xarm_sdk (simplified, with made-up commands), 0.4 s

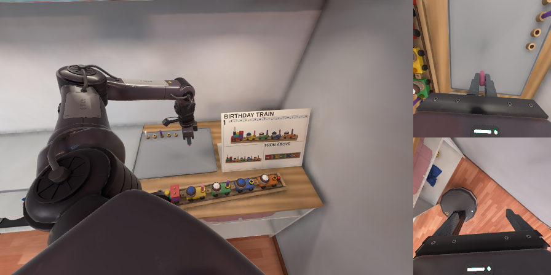R 264 -361 272, 0 0 -100, 0 -100 0, 110. L 431 464 125, 1 0 -100, 62 78 1, 11. Base. Head 42 48. Camera 112 54 720, 49 45 -74, 67 -74 0
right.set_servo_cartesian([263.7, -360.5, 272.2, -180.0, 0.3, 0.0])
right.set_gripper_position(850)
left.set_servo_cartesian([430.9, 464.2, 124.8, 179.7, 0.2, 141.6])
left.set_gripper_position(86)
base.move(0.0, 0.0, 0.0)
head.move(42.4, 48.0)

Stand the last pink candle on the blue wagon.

right.set_servo_cartesian([264.0, -360.6, 272.1, -179.9, 0.2, 0.1])
left.set_servo_cartesian([441.7, 340.6, 124.6, 180.1, -0.1, 131.2])
left.set_gripper_position(56)
